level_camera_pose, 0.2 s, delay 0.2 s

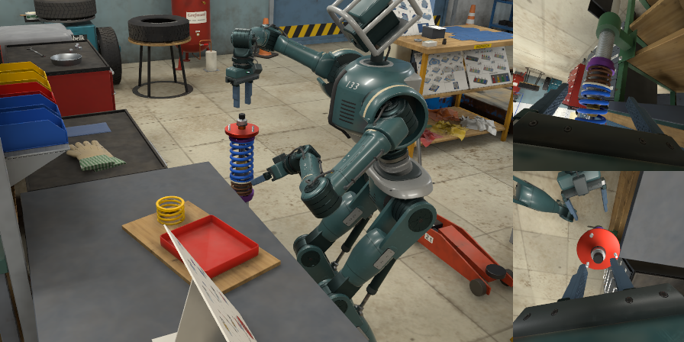R -37 559 1681, 0 100 1, -68 0 -74, 42. L 45 798 1615, -61 59 53, -65 0 -76, 105. Base. Camera 1602, 1 43 90, 100 -2 0
R491640670500600501432500426042 L511700654439559553435500424105 B500500500

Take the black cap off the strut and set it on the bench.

R491649671500600500432500426042
